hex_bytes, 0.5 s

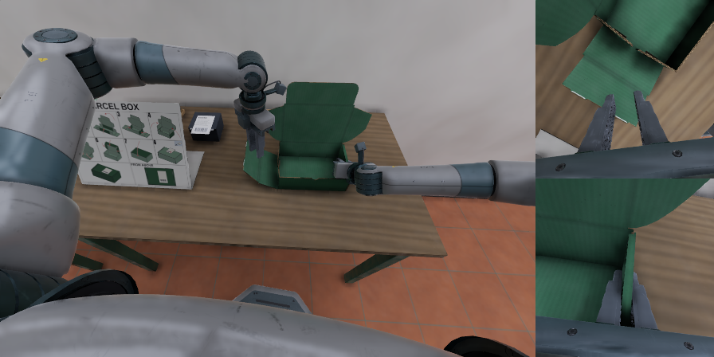R 289 615 522, 4 62 79, 100 -1 -4, 9. L -38 496 470, 0 100 0, 63 0 -78, 29. Base. Head 9 54. Camera 640, 0 81 58, 100 0 0

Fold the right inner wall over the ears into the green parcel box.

800800800800800800F776BE67B7F17DE80B38ED56800800800800800
